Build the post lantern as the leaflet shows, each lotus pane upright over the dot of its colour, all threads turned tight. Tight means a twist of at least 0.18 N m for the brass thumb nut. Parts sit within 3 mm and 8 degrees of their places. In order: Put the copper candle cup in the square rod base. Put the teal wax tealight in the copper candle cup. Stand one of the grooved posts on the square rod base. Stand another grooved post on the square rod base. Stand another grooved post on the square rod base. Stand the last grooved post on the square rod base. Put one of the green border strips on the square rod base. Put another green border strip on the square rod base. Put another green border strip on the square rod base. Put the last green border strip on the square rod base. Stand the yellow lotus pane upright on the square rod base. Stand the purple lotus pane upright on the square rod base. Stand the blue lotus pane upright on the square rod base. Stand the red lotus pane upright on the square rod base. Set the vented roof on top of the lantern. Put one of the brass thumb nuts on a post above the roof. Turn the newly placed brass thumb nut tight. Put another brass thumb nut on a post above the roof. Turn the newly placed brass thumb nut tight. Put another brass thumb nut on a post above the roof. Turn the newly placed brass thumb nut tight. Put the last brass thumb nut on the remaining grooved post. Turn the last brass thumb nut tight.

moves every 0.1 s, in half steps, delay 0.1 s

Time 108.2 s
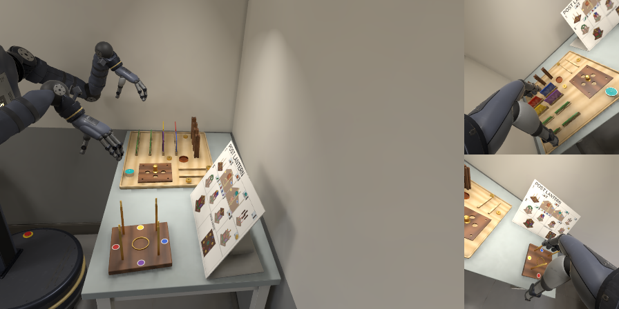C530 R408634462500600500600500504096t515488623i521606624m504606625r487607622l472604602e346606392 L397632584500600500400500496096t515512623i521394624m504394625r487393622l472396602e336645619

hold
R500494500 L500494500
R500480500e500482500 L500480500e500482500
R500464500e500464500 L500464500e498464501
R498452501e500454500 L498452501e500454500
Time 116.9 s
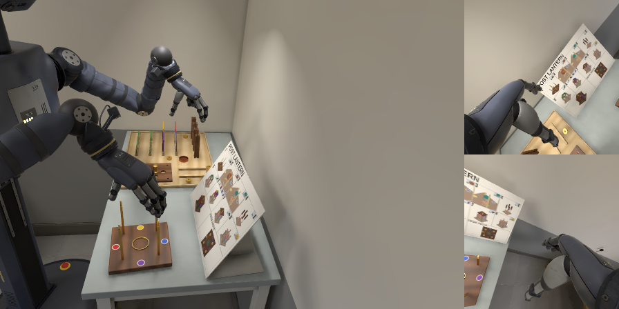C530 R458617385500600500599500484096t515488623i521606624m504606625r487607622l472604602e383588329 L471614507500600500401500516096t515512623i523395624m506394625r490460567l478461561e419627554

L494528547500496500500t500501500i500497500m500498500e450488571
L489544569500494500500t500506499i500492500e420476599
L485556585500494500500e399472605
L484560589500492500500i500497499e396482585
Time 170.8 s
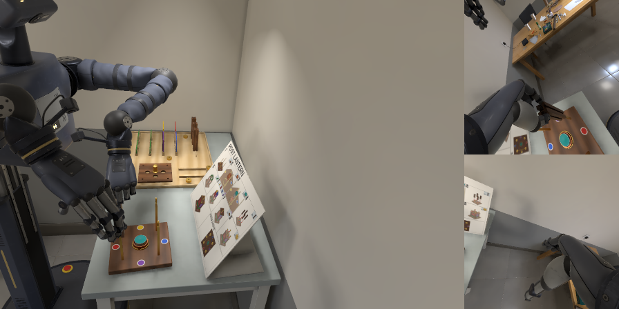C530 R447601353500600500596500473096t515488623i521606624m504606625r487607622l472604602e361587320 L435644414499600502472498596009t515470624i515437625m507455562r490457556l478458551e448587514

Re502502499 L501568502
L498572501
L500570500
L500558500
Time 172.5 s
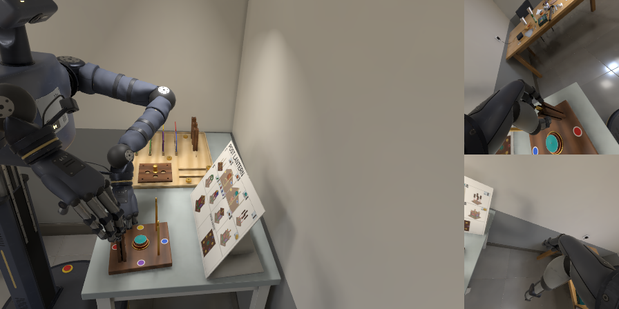C530 R447601353500600500596500473096t515488623i521606624m504606625r487607622l472604602e361587320 L435671414499600502472498596019t515477624i515429625m507456569r490459560l478460555e447603513

Lm500500502r500500502
Lm500500502
Lm500500502r500500502l501500502
Lm500500503r500500502
L500496500
L498478501l500500501
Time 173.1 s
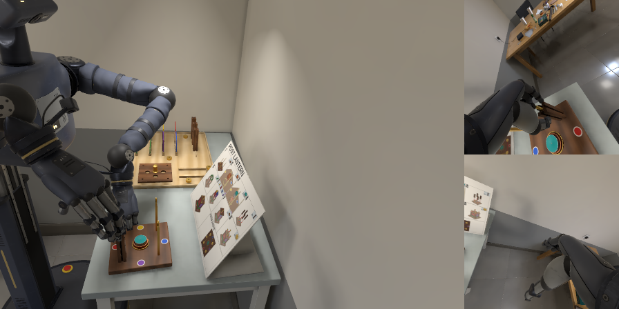C530 R447601353500600500596500473096t515488623i521606624m504606625r487607622l472604602e361587320 L435670414499600502472498596020t515477624i515429625m506457573r490459564l478460558e447603513

L498456501t500502500i500498500l500501501e505466503
L501444502m500500499e504456501
Re502502499 L503444505t500502500
L505458526500496500500
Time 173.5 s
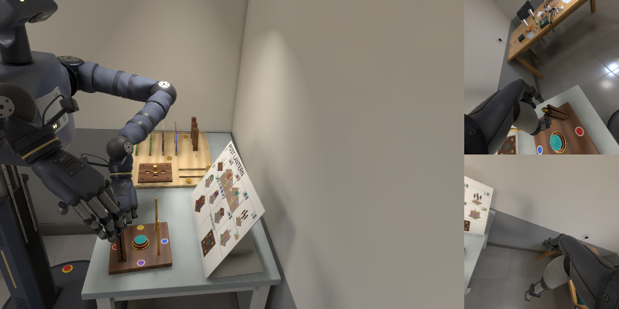C530 R447601353500600500596500473096t515488623i521606624m504606625r487607622l472604602e361586320 L435662414499600502472498596022t515478624i515427625m506457575r490459566l478461559e448597513

L511474549501490502500
L518484576500486500500
L519490598500482500500e491484591
Re500498500 L522496608500480500500
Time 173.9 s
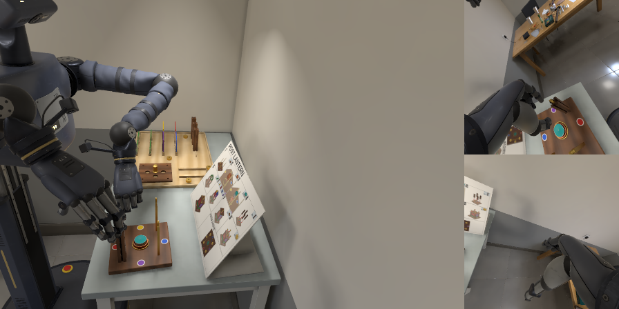C530 R447601353500600500596500473096t515488623i521606624m504606625r487607622l472604602e361587320 L437656423499600502466498594023t515479624i515427625m506457574r490459566l478461559e448594523

L522498608500478500500
L521500606502478499500
L519504607502478501500
L521502606501476502500
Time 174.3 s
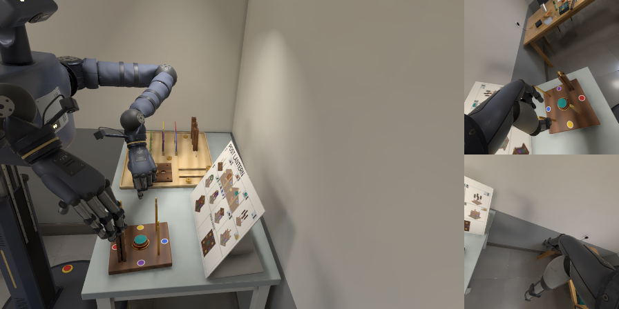C530 R447601353500600500596500473096t515488623i521606624m504606625r487607622l472604602e361587320 L441655444499600501453499588023t515479624i515427625m506457574r490459566l478461559e442592546

L524504607500476500500
L522504608502476499500e435494591
L521502606502476499500e429492585
L521502604500474500500e422494580
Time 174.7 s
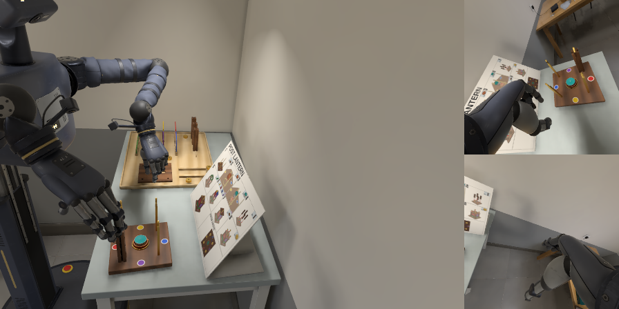C530 R447601353500600500596500473096t515488623i521606624m504606625r487607622l472604602e361587320 L446656467499600501438498578023t515479624i515427625m506457574r490459566l478461559e429592568

L521502604500474500500e416492575
L523502606500474500500
L523502606500474500500
L522502608502474499500
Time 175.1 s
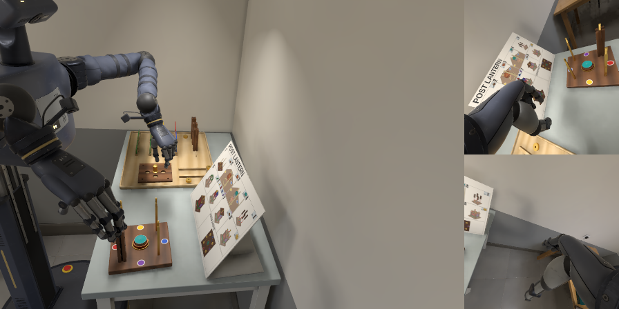C530 R447601353500600500596500473096t515488623i521606624m504606625r487607622l472604602e361587320 L451656493499600500422499563023t515479624i515427625m506457574r490459566l478461559e411590585

L521500606502474499500
L521500606500474500500
L521500606500474500500
L521502606500474500500
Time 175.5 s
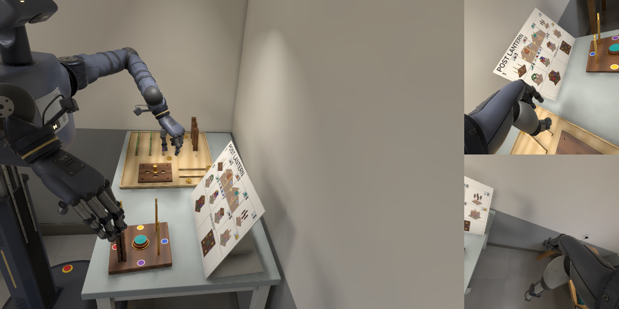C530 R447601353500600500596500473096t515488623i521606624m504606625r487607622l472604602e361587320 L456656517499600500412499547023t515479624i515427625m506457574r490459566l478461559e391591594

L521500606500474500500
L523500606502474499500
L523500606502474499500
L521500606500474500500
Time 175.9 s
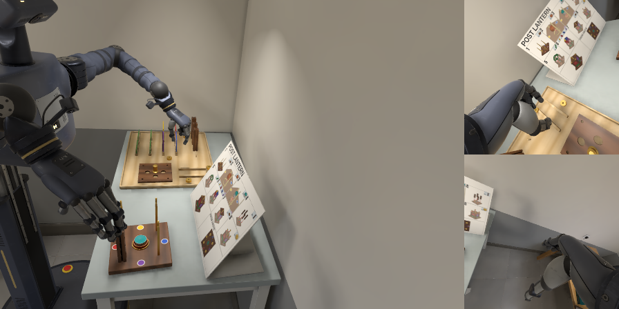C530 R447601353500600500596500473096t515488623i521606624m504606625r487607622l472604602e361587320 L460656537499600500405499531023t515479624i515427625m506457574r490459566l478461559e377591597

L521500606500474500500
L521502606502476499500
L521504606502476499500
L521504606499476498500
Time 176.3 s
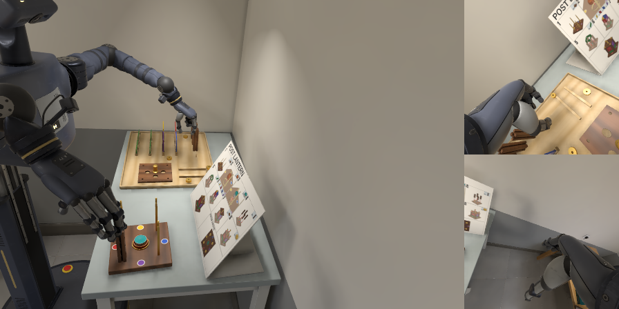C530 R447601353500600500596500473096t515488623i521606624m504606625r487607622l472604602e361587320 L465657563499600500400499510023t515479624i515427625m506457574r490459566l478461559e370590598

L521506606499478498500
L521512604502480499500
L522516600502480499500
L519522588502482499500
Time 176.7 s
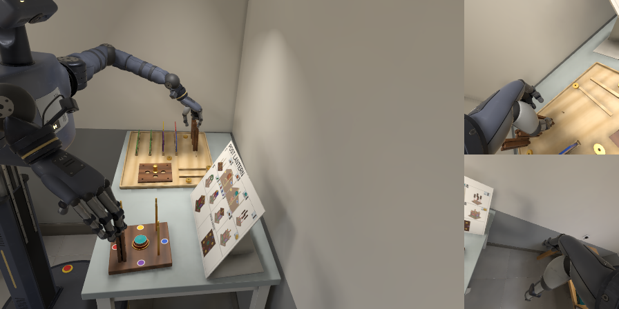C530 R447601353500600500596500473096t515488623i521606624m504606625r487607622l472604602e361587320 L470658586499600500400499493023t515479624i515427625m506457574r490459566l478461559e369590598

L514528571502486499500
L509528543502490499500
L503524520500494500500
L500514506
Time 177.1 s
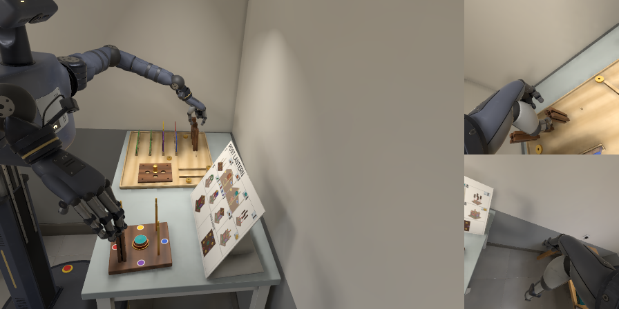C530 R447601353500600500596500473096t515488623i521606624m504606625r487607622l472604602e361587320 L473664601499600500402499482023t515479624i515427625m506457574r490459566l478461559e373591598

hold
hold
L498512501501498498500
L496526501
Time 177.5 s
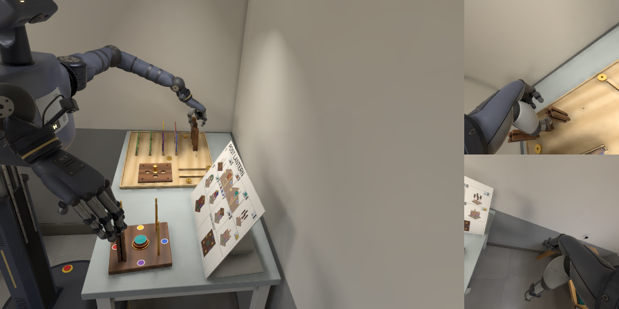C530 R447601353500600500596500473096t515488623i521606624m504606625r487607622l472604602e361587320 L473666602499600500402499481023t515479624i515427625m506457574r490459566l478461559e374591598

L496530499
L500526500t500497500i500503500
L500524500t500496500i500504500m500500499
L498518501t500498500i500503500m499500500
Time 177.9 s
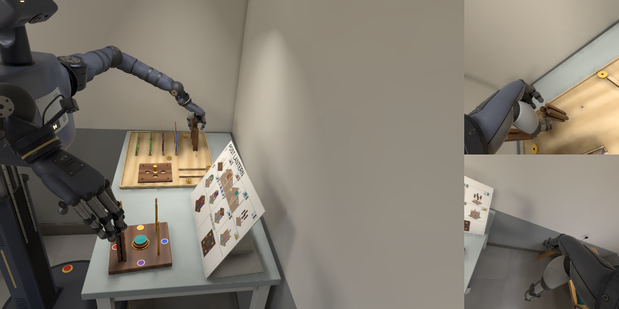C530 R447601353500600500596500473096t515488623i521606624m504606625r487607622l472604602e361587320 L472671602500600500402500480023t515479624i515427625m506457574r490459566l478461559e375592597

L500510500t500496499i500504499m500500499
Lt500501500i499500500m500500501
L500500500t500501500i500499500
Lt500499501i500502501
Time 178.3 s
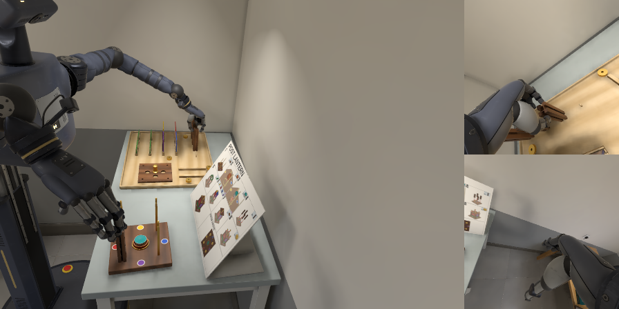C530 R447601353500600500596500473096t515488623i521606624m504606625r487607622l472604602e361587320 L473674602500600500402500480017t515476624i515431625m506457574r490459566l478461559e376592597

Lt500497500i500505500
Lt500496500
Lt500495500i500506500
Li500505500
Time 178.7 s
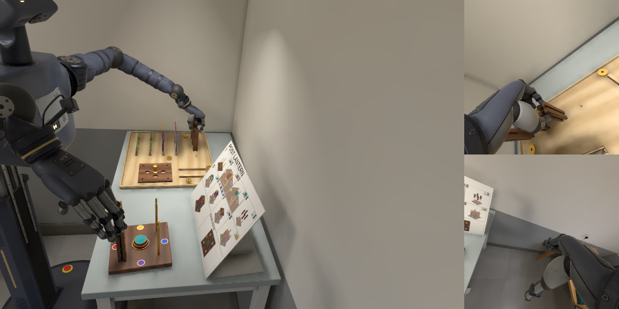C530 R447601353500600500596500473096t515488623i521606624m504606625r487607622l472604602e361587320 L472674602500600500402500480013t515473624i515434625m506457575r490459566l478461559e376592597

Lt500496500i500505500
Lt500497499i500504498m500500499
Lt501492498i502508497m500500497r500500498l501499498
Lt501487496i502512496r500500497
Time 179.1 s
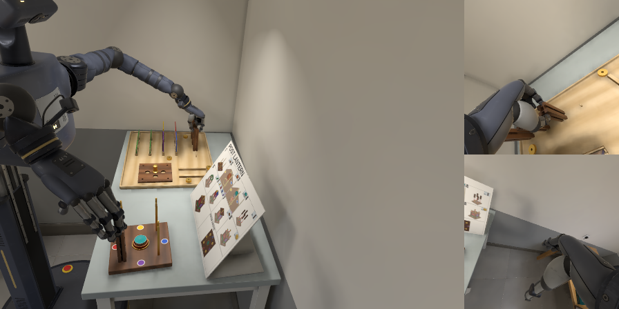C530 R447601353500600500596500473096t515488623i521606624m504606625r487607622l472604602e361587320 L472674602500600500402500480010t515472625i515437625m506457574r490459566l478461559e376592597

Lm500500497l501499497
Lt501487496i501513496m500500497r500500497
Li502513496m500500497r500500497l500500498
Lt501487497i502514496m500500497l500500498
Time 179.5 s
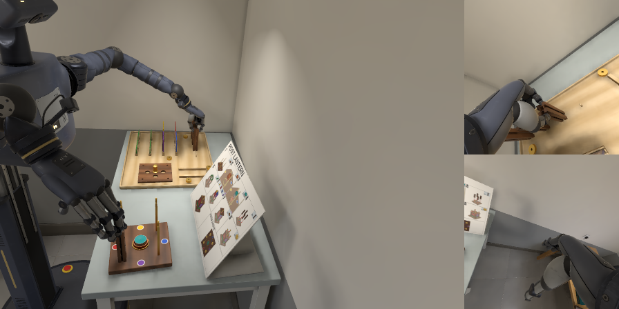C530 R447601353500600500596500473096t515488623i521606624m504606625r487607622l472604602e361587320 L472674602500600500402500480009t515471624i515437625m506457570r490459562l479460556e376592597

Lm500500497r500500497l500500498
Lm500500497l500499498
L500496500t501486496m500500497r500499497l500499498
L500478500m500500497l500499498
L499458498
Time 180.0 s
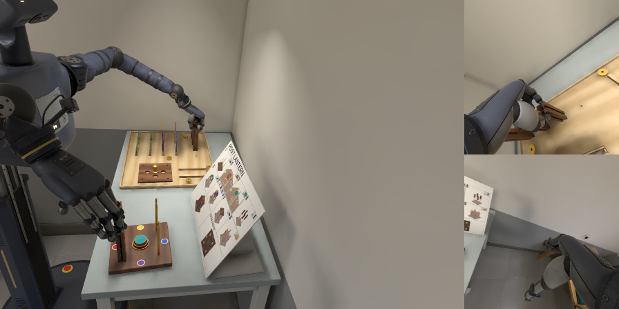C530 R447601353500600500596500473096t515488623i521606624m504606625r487607622l472604602e361587320 L472674602500600500402500480009t515471624i515438625m507456567r490459559l478459554e376592597

L498450494m500499498r500499498l500499498
L497450482
L496456453
L497460424
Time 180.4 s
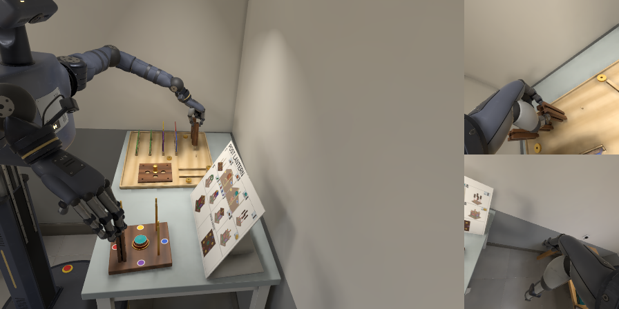C530 R447601353500600500596500473096t515488623i521606624m504606625r487607622l472604602e361587320 L472664601500600500402501480009t515471624i515438625m507456564r490458556l478458551e372591598

L496466404
L494470398500498500500
L494472396
L494474396
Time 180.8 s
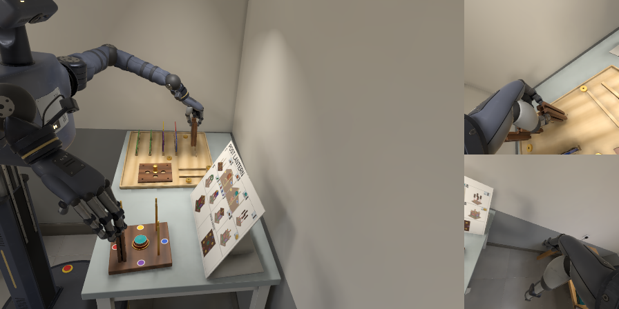C530 R447601353500600500596500473096t515488623i521606624m504606625r487607622l472604602e361587320 L471657584501600501402501480009t515471624i515438625m507455563r490458556l478458551e371590598

L494476396
L494478396499498502500
L495478394
L495478394e565498487
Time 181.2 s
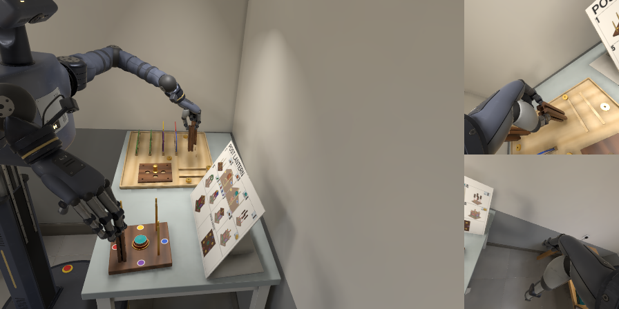C530 R447601353500600500596500473096t515488623i521606624m504606625r487607622l472604602e361587320 L470652562501600501402501479009t515471624i515438625m507455563r490458556l478458551e378591597

L493478394500500500500e572492483
L493478394
L494480396500498500500
L494480396
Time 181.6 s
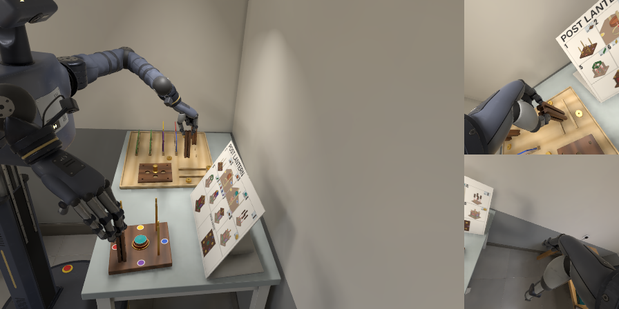C530 R447601353500600500596500473096t515488623i521606624m504606625r487607622l472604602e361587320 L469646536501600500402501478009t515471624i515438625m507455563r490458556l478458551e393591593

L493480394
L493480394e598490440
L495480394500498500500
L495480394
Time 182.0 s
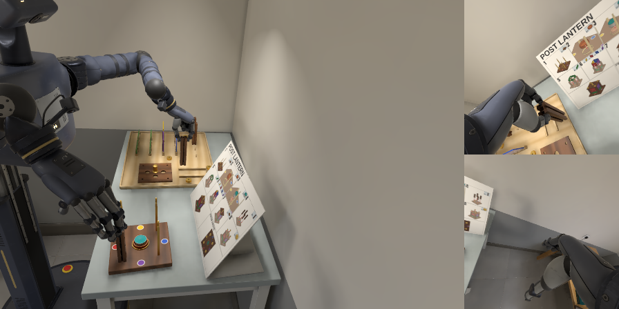C530 R447601353500600500596500473096t515488623i521606624m504606625r487607622l472604602e361587320 L467642513501600500403501477009t515471624i515438625m507455563r490458556l478458551e413590583

L493480394
L494480396e577490408
L493480394501498502500e572486403
L493480394e564488395
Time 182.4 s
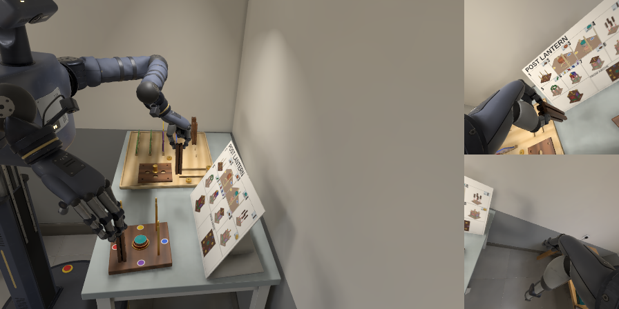C530 R447601353500600500596500473096t515488623i521606624m504606625r487607622l472604602e361587320 L466638490501600500403501476009t515471624i515438625m507455563r490458556l478458551e432588565

L493480394e552472396
L493482394e540452391
L493482394499498498500e529442389
L493482394e521458389
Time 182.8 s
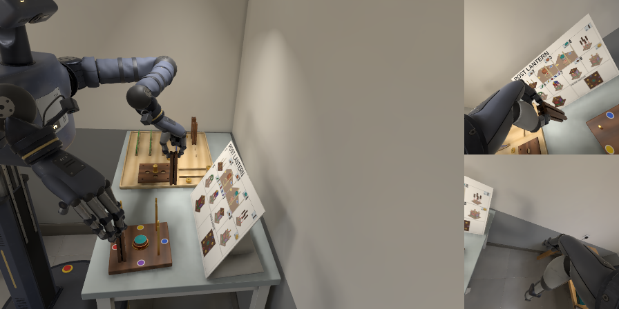C530 R447601353500600500596500473096t515488623i521606624m504606625r487607622l472604602e361587320 L465634467500600501403500475009t515471624i515438625m507455563r490458556l478458551e444582541

L493484394e514480393
L494486396498500501500e507494393
L494490396e500496397
L494494398498498501500
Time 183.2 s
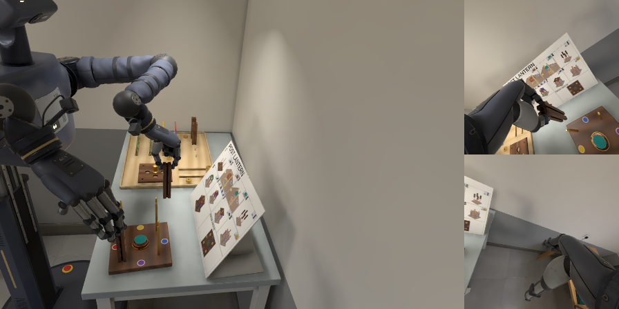C530 R447601353500600500596500473096t515488623i521606624m504606625r487607622l472604602e361587320 L464630444500600501403501474009t515471624i515438625m507455563r490458556l478458551e447576517

L493502409
L493508425
L496514453
L500518477
